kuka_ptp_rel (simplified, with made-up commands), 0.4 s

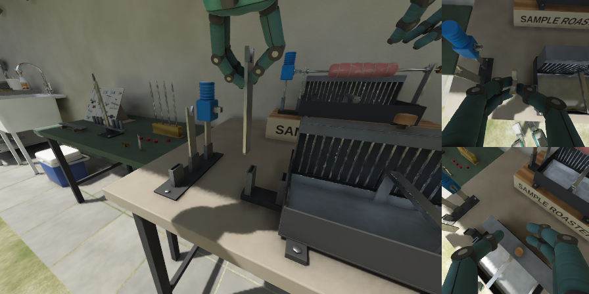R joints 61 83 -20 110 86 -83 112, 520 -325 1124, 54 18 -82, 32 -95 0, 37, tips 0 -28 145, 12 27 147, -12 26 146. L joints 95 36 -59 111 -118 90 -24, 482 -46 1059, 52 -23 -82, -43 -90 -2, 0, tips 0 8 143, 12 -9 145, -12 -9 145. Torso joints 470. Base. Head 0 24. Camera 200 0 1055, 91 0 -41, 0 -100 0

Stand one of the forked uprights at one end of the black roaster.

R: PTP_REL {A1 0.13, A2 -0.09, A3 -0.08, A4 0.00, A5 -0.07, A6 -0.09, A7 0.06}
R: GRIP(36.8)
L: PTP_REL {A1 3.86, A2 -12.29, A3 -4.63, A4 -5.68, A5 -4.15, A6 2.44, A7 7.45}
